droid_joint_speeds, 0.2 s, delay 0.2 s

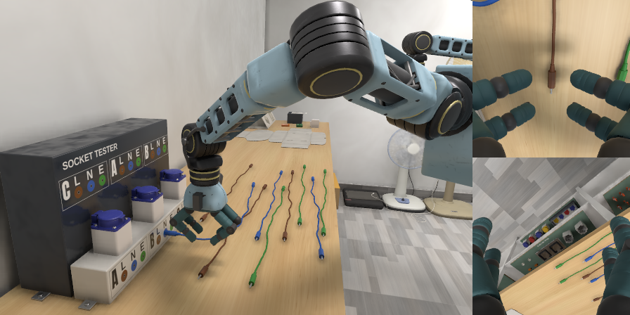R joints 146 68 -121 127 118 -96 -35, 345 -249 269, 0 0 -100, 0 100 0, 112, tips 19 -66 131, 19 66 131, -19 66 131, -19 -66 131. L joints 16 112 -45 105 106 -58 37, 334 525 61, 1 -1 -100, -79 -61 0, 31, tips 19 23 109, 19 -24 109, -19 -23 109, -19 23 109. Torso joints 661. Base. Camera -222 856 416, 78 -57 -26, -59 -81 0

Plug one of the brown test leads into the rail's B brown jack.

[0.00, 0.00, 0.00, 0.00, 0.00, 0.00, 0.00, 0.00, 0.000, 0.000, 0.000, 0.000, 0.000, 0.000, 0.000, 0.000, 0.000, 0.000, 0.000, 0.000, -0.10, -0.22, -0.08, -0.09, -0.17, 0.19, -0.05, 0.82, 0.000, 0.000, 0.000, 0.000, 0.000, 0.000, 0.000, 0.000, 0.000, 0.000, 0.000, 0.000, 0.000, 0.000, 0.000, 0.00]
